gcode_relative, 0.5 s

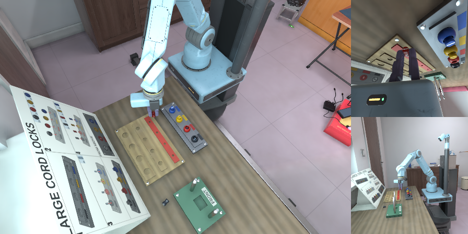R 486 284 41, 7 14 -99, -90 44 0, 12. Base. Camera 682 671 695, -32 -43 -85, -83 55 4

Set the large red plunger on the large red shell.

G91 G1 X-2.6 Y-28.6 Z2.6 A-5.7 B3.0 C-35.4 S7.5
